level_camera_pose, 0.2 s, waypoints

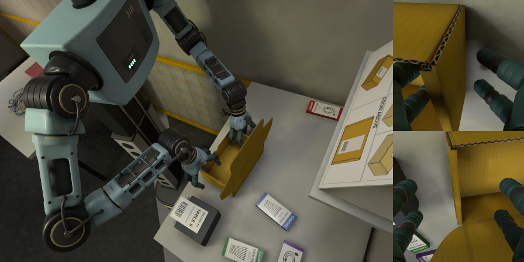R -130 729 301, 22 98 -1, 64 -14 75, 79, tips 18 -48 131, 19 48 131, -19 47 131, -19 -48 131. L 13 820 466, 8 94 -33, 63 21 74, 35, tips 19 25 130, 19 -26 131, -19 -27 131, -19 25 130. Base. Camera 854, -19 82 54, 98 22 0
R468682325522598499564486575079t500500500i500500500m500500500r500500500 L503705366508594467563521574035t500500500i500500500m500500500r500500500 B500500500

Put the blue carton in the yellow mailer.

Rr500499500 L503705367508594467563521574037r500502501
